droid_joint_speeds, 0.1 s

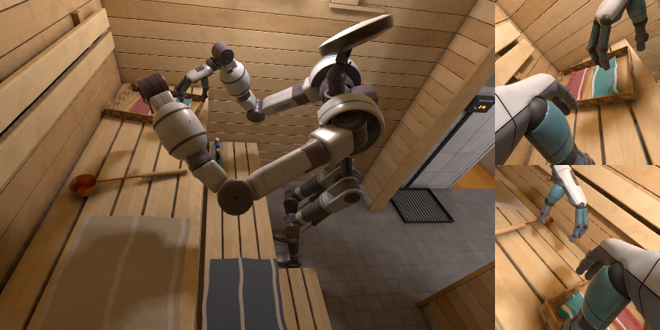R joints 66 16 -16 117 41 -99 5, 718 -62 598, 18 13 -97, 79 58 23, 92, tips 21 2 153, 30 114 154, 5 114 155. L joints 86 36 -38 91 79 -82 -19, 804 142 606, 8 -9 -99, -50 86 -12, 93, tips 21 -1 154, 30 -114 155, 5 -114 155. Torso joints 485. Base. Camera 398 991 1230, 1 -72 -69, -99 -11 11

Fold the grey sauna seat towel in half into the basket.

[0.02, -0.06, -0.22, 0.16, 0.02, 0.01, -0.16, 0.23, 0.000, 0.000, 0.000, 0.000, 0.000, 0.000, 0.000, 0.000, 0.000, 0.01, 0.13, 0.05, -0.08, 0.34, -0.13, -0.70, 0.23, 0.000, 0.000, 0.000, 0.000, 0.000, 0.000, 0.000, 0.000, 0.000, -0.004, 0.000, 0.000, 0.00]
